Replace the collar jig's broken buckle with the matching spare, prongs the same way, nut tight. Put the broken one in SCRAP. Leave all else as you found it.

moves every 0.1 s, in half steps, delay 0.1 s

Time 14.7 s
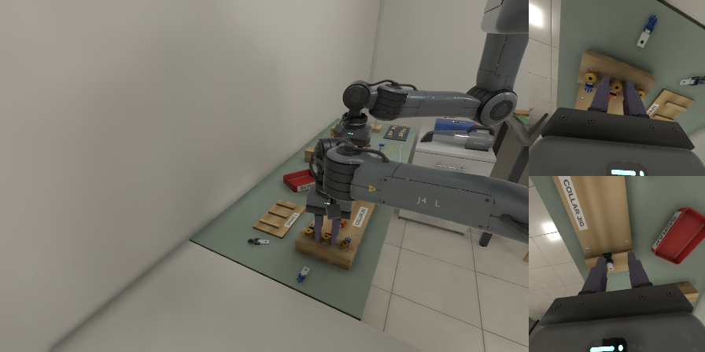C528 R561591432500600500415500552038e649545430 L531607371500600500415499553027e583545303

L502500501500610500500
L502500501500608500500
L500500500500608500500e498502518
L500500500500608500500e500500507
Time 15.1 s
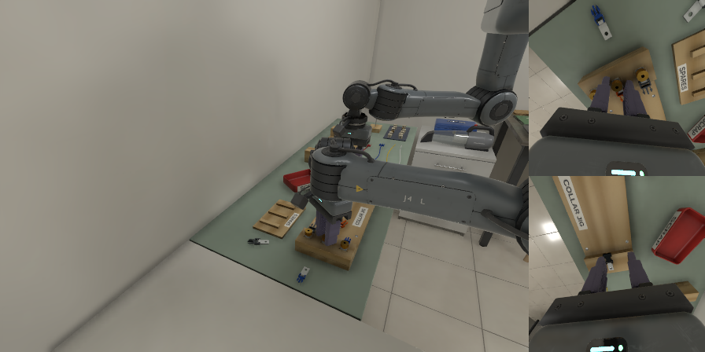C528 R561591432500600500415500552038e649545430 L531607371500600501483499599027e582546308

L501500498500608500500e500500500
L500500500499602502500e500500500
L500500500499562502500
L500500500500522500500
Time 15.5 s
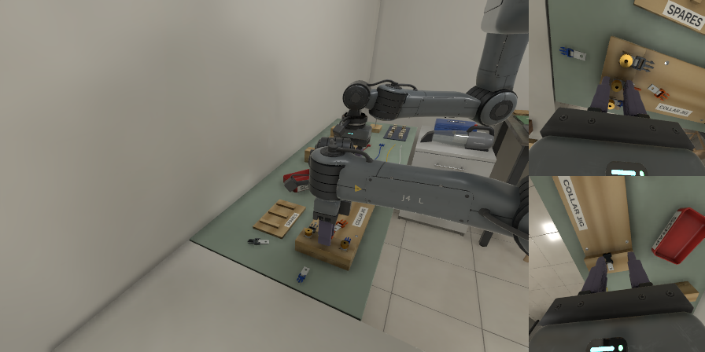C528 R561591432500600500415500552038e649545430 L532607371500600500549500587027e582546308

hold
L500500500500498500473
L500500500500498500500
hold
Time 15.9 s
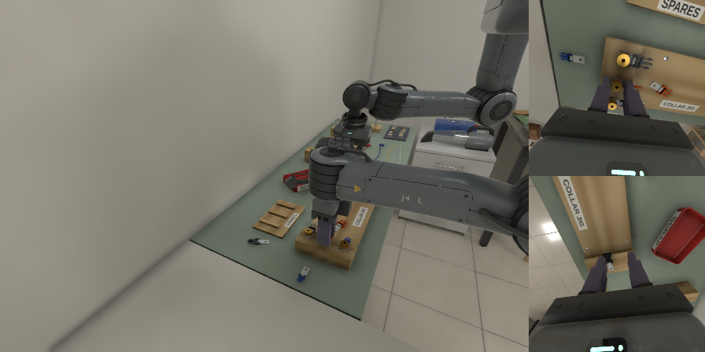C528 R561591432500600500415500552038e649545430 L531607371500600500550500586027e582546309

hold
hold
hold
L500500500500492500500
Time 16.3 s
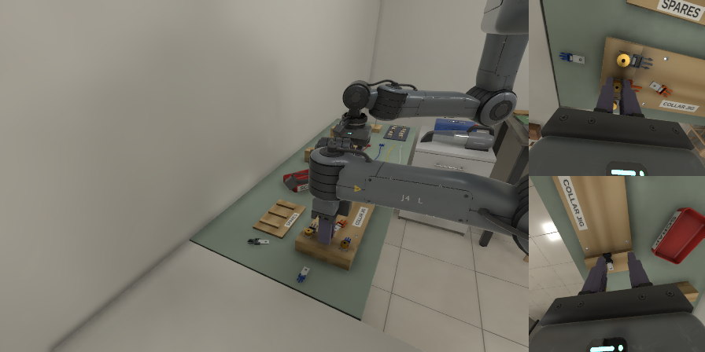C528 R561591432500600500415500552038e649545430 L532607371500600500550500586016e582546309

L500500500500454500500
L500500500500412500500
L500500500500394500500
L500500500500392500500
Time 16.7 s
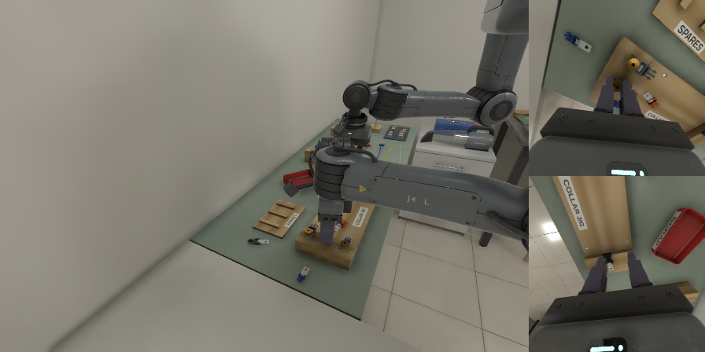C528 R561591432500600500415500552038e649545430 L532607371500600500497500600016e582545305

L500500500501392498500
L500500500501392498500
L500500500500390500500
L500500500500392500500
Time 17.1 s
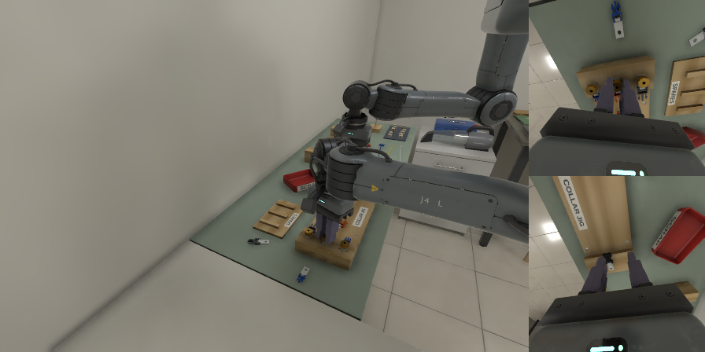C528 R561591432500600500415500552038e649545430 L532607371500600500424500564016e584544300

L500500500500392500500
L500500500500392500500
L500500500501392498500
L500500500501392498500
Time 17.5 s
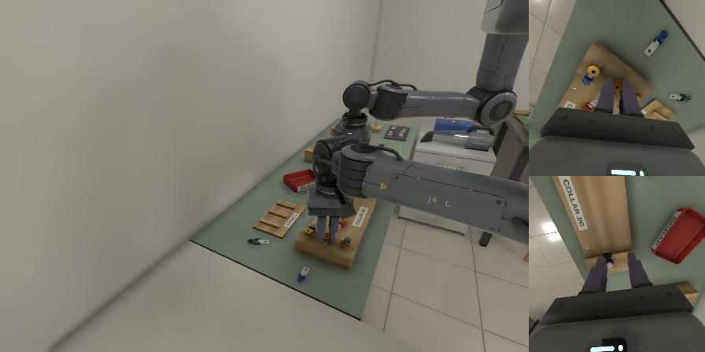C528 R561591432500600500415500552038e649545430 L531607371500600500401500487016e583544297

L500500500498392499500
L500500500498392499500
L500500500500390500500
L500500500500392500500
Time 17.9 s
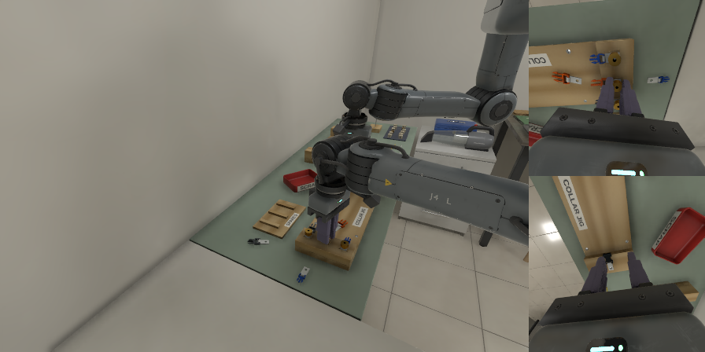C528 R561591432500600500415500552038e649545430 L531607371500600500444500417016e581544296

L500500500500392500500
L500500500500392500500
L500500500500392500500
L500500500500392500500
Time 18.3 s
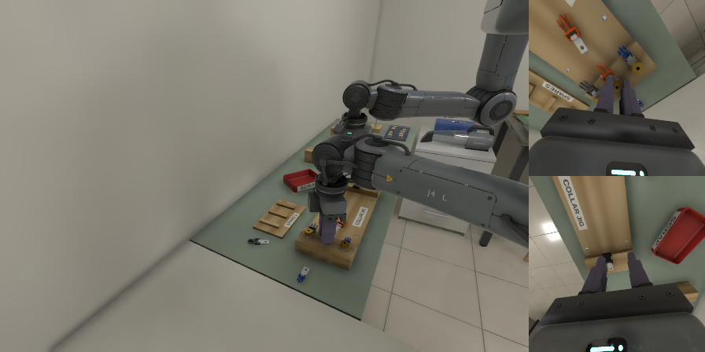C528 R561591432500600500415500552038e649545430 L531607371500600500524500403016e578544296

L500500500500392500500
L500500500500392500500
L500500500500392500500
L500500500500392500500
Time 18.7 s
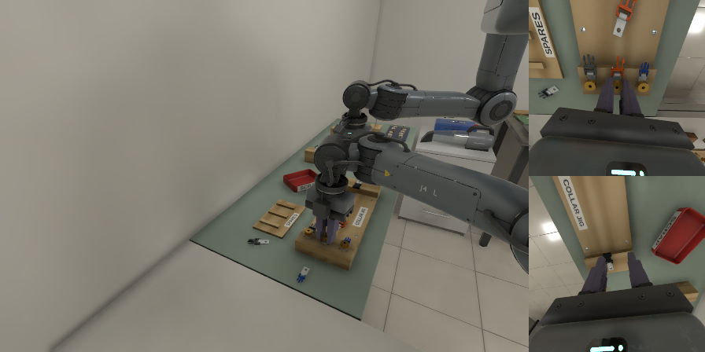C528 R561591432500600500415500552038e649545430 L531607371500600500588500453016e574545298

L500500500500392500500
L500500500500392500500
L500500500500392500500e495500511
L500500500500390500500e505500503
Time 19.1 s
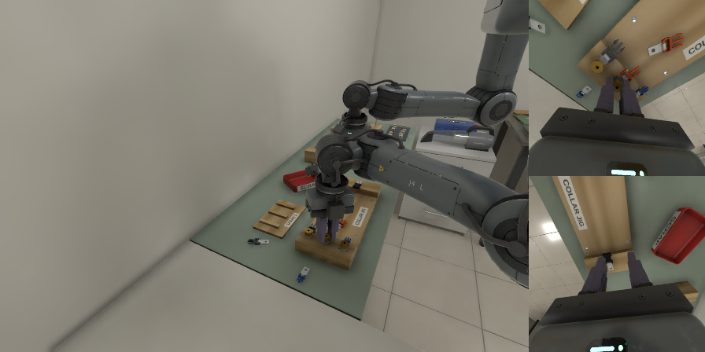C528 R561591432500600500415500552038e649545430 L531607371500600500594500534016e571546301

L500500500500392500500
L501500498500400500511e496502502
L500500500500438500500
L500500500500478500500
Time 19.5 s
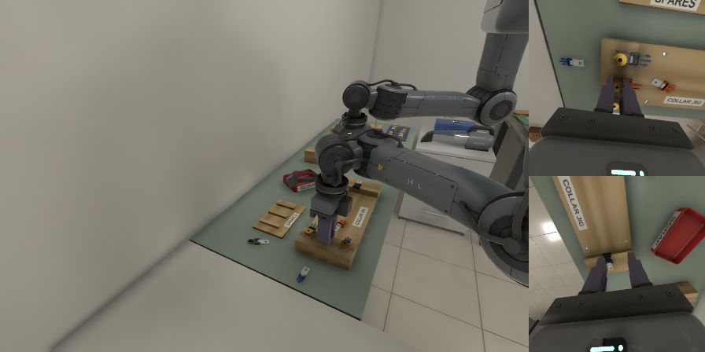C528 R561591432500600500415500552038e649545430 L531607371500600500552500586016e570546302

hold
hold
hold
hold
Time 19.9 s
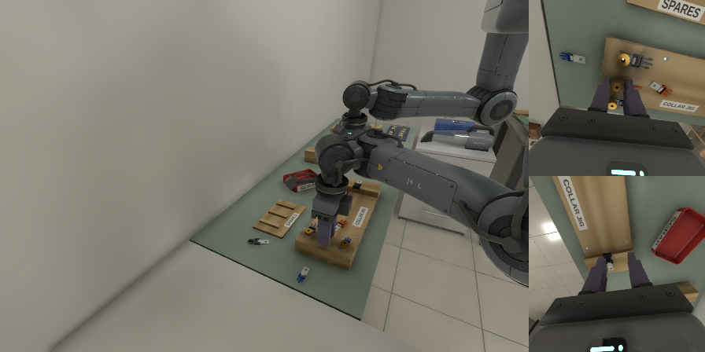C528 R561591432500600500415500552038e649545430 L531607371500600500550500586027e570546302

hold
L500500500500546500500
L500500500500594500500
L501500498500608500500
L500500500500608500500
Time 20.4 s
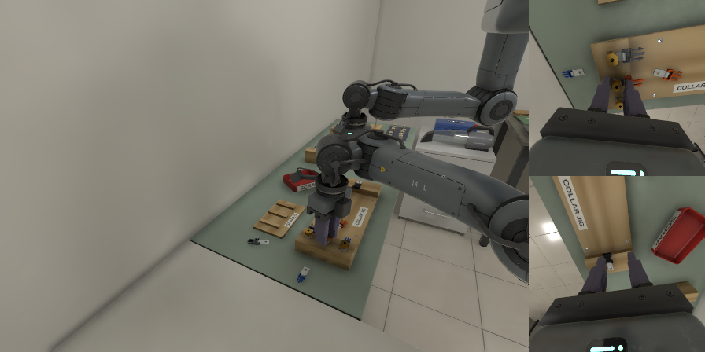C528 R561591432500600500415500552038e649545430 L531607371500600500589500546027e573545299

L500500500500608500500
L500500500501608498500
L500500500503608499500
L500500500502608501500
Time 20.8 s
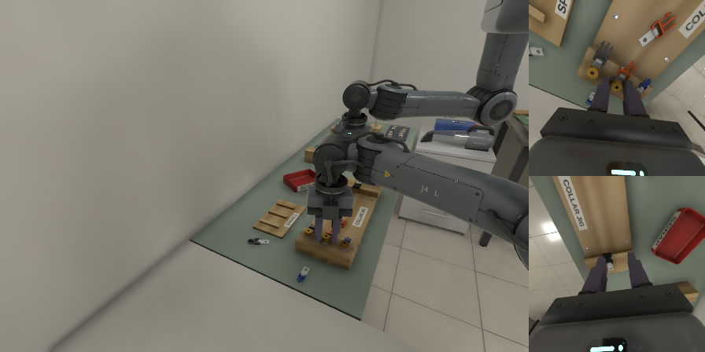C528 R561591432500600500415500552038e649545430 L531607371500600500594500465027e578544297

L500500500500608500500
L498500499500608500500
L502500501500608500500
L502500501500608500500
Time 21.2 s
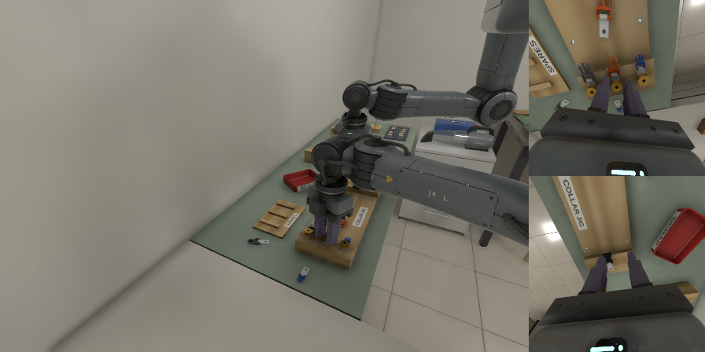C528 R561591432500600500415500552038e649545430 L532607371500600499537500407027e580544296

L498498499500608500500
L500500500501608498500
L500500500501608498500
L502500501500608500500
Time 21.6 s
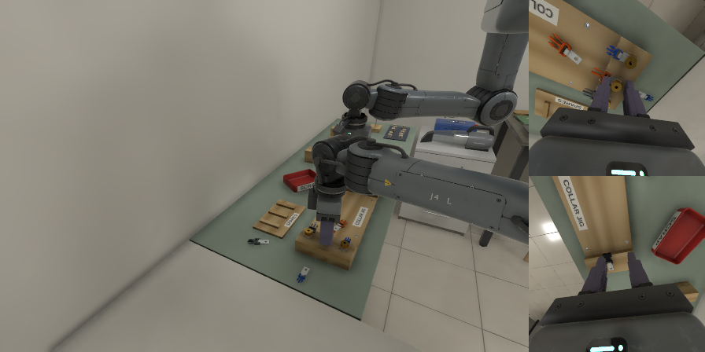C528 R561591432500600500415500552038e649545430 L532607371500600500456500410027e583543297

L500500500502608501500
L498500499500608500500
L500500500500608500500
L499500502500610500500
